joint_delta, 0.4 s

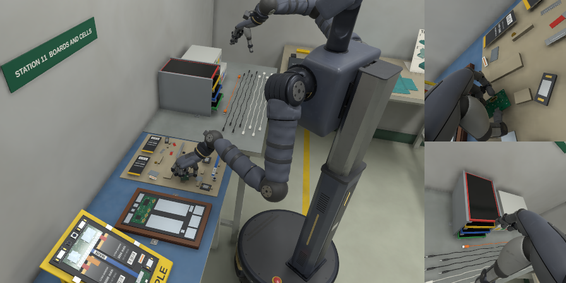R joints 109 27 -85 110 -106 93 -98, 504 -38 428, 0 0 -100, 100 0 0, 96, tips 15 -12 123, 21 106 124, 4 106 125, -13 107 122, -28 104 102. L joints -21 17 7 119 -20 -80 51, 342 421 14, -9 16 -98, -62 -78 -7, 17, tips 17 -24 107, 17 -68 108, 6 -43 65, -10 -41 58, -21 -41 52. Torso joints 738. Base. Camera -428 1019 957, 57 -55 -61, -67 -74 5

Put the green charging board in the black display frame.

R501499500501500501502500 L443521552573560499469486t500495499i501506497m500499498r500500499l500500500
